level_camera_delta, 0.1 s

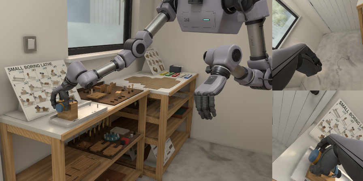R -356 401 1168, 3 100 6, -90 0 45, 53, tips 15 12 124, 24 81 125, 5 80 125, -12 41 60, -27 39 54. L 249 280 794, 12 99 -12, 86 -4 52, 0, tips 15 -41 124, 21 -51 125, 5 -50 125, -11 -51 122, -29 -52 109. Base. Camera 493, 1 25 97, 100 -4 0

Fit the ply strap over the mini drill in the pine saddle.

R500500500t500500500i500500500m500501500r500499505l500499504 L500500500t500497498i500503499m500501500r500500500l500500500 B500500500
